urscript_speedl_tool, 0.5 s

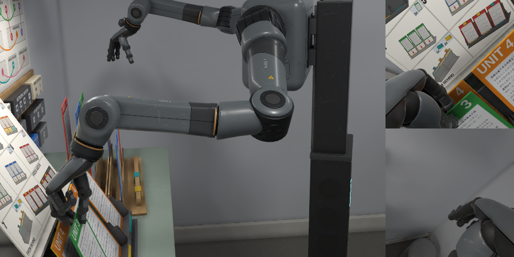R -295 332 2141, 0 100 0, -75 0 66, 96, tips 17 -13 122, 29 106 123, 6 107 125, -18 107 121. L -251 479 1015, 22 97 -10, 98 -21 6, 0, tips 16 -41 123, 24 -54 124, 6 -54 124, -13 -42 57. Base. Camera 689, -1 28 96, 100 4 0

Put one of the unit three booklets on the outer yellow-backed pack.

speedl(in_tool([0.000, 0.000, 0.000, 0.00, 0.00, 0.00]), a=5) # right
rq_move(0) # right
set_thumb([0.000, 0.000, 0.000]) # right
set_index([0.000, 0.000, 0.000]) # right
set_middle([0.000, 0.000, 0.000]) # right
set_ring([0.000, 0.000, 0.000]) # right
speedl(in_tool([0.001, 0.006, -0.005, 0.00, 0.00, 0.00]), a=5) # left
rq_move(255) # left
set_thumb([-0.013, 0.069, 0.036]) # left
set_index([0.002, -0.037, 0.017]) # left
set_middle([0.000, -0.031, 0.017]) # left
set_ring([-0.001, -0.001, 0.000]) # left
set_base([0.000, 0.000, 0.000])
